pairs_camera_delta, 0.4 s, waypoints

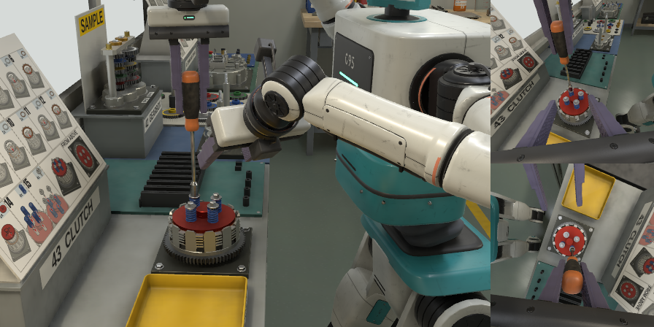R -93 -100 999, 0 93 37, -99 6 -16, 29. L -29 -12 905, -33 29 90, 91 -16 39, 65. Base. Camera 549, 0 -93 -37

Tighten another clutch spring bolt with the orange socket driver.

R: position x=+0 y=+0 z=-1 rotation rx=+0.0 ry=+5.4 rz=+2.2 grip=+11 | L: position x=+0 y=+0 z=+0 rotation rx=+0.0 ry=+0.3 rz=+0.0 | base forward=+0 left=+0 turn_left=+0.0
